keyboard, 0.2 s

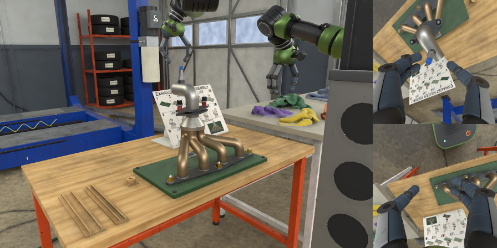R 341 132 977, 0 100 0, -88 -1 -47, 62, tips 0 -40 145, 12 39 146, -12 39 147. L -40 27 1134, 10 100 0, -100 10 -1, 50, tips 0 33 145, 12 -33 146, -12 -36 146. Base. Camera 453, 0 25 97, 100 1 0

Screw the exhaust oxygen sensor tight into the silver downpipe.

L> a38 r4 s30 x1 middle 0 2 0
